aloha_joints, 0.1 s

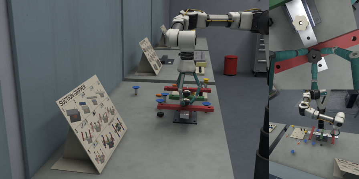R joints 94 18 -103 80 -85 80 138, 539 24 139, -1 -1 -100, -22 98 0, 35, tips 0 -24 198, 21 12 199, -21 13 199. Torso joints 442. Base. Camera 1136 1337 603, -25 -93 -27, -97 26 0
[1.634, 0.321, -1.792, 1.395, -1.480, 1.393, 2.413, 0.20, 0.000, -0.024, 0.198, 0.021, 0.012, 0.199, -0.021, 0.013, 0.199, 0.442, 0.000, 0.000, 0.000]

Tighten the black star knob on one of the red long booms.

[1.624, 0.322, -1.775, 1.399, -1.499, 1.405, 1.800, 0.22, 0.000, -0.024, 0.198, 0.023, 0.013, 0.199, -0.023, 0.014, 0.199, 0.442, 0.000, 0.000, 0.000]
